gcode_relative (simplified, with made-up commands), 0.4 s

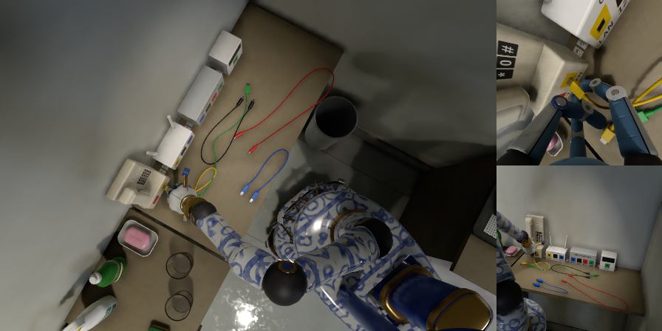R 549 363 49, 57 21 -80, -74 -28 -60, 21, tips 0 28 103, 13 3 146, -14 2 146. Base. Camera 332 203 1360, 9 -7 -99, -64 -77 -1

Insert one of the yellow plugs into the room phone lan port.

G91 G1 X4.2 Y1.3 Z0.6 A0.0 B0.0 C0.0 S5.5
